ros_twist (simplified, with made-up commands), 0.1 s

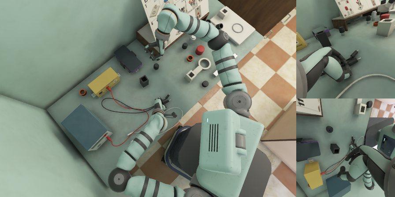R 608 -226 220, 59 58 -56, -74 13 -66, 12, tips 14 23 91, 14 57 92, 5 36 63. L 436 -117 -2, -29 -43 -86, -83 56 0, 0, tips 15 -31 90, 16 -45 91, 5 -37 56. Base. Camera 413 134 940, 12 -24 -96, -87 -49 1

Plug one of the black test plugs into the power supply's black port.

right_twist: {linear: {x: 0.003, y: 0.000, z: -0.002}, angular: {x: 0.00, y: 0.00, z: 0.00}}
right_gripper: {position: 0.012}
right_thumb: {thumb_x: 0.000, thumb_y: 0.000, thumb_z: 0.000}
right_index: {index_x: 0.000, index_y: 0.000, index_z: 0.000}
right_middle: {middle_x: 0.000, middle_y: 0.000, middle_z: 0.000}
left_twist: {linear: {x: 0.013, y: 0.006, z: 0.108}, angular: {x: 0.12, y: -0.03, z: 0.26}}
left_gripper: {position: 0.000}
left_thumb: {thumb_x: 0.000, thumb_y: -0.010, thumb_z: 0.000}
left_index: {index_x: 0.000, index_y: 0.000, index_z: 0.000}
left_middle: {middle_x: 0.000, middle_y: -0.010, middle_z: -0.018}
cmd_vel: {linear: {x: 0.000, y: 0.000}, angular: {z: 0.00}}
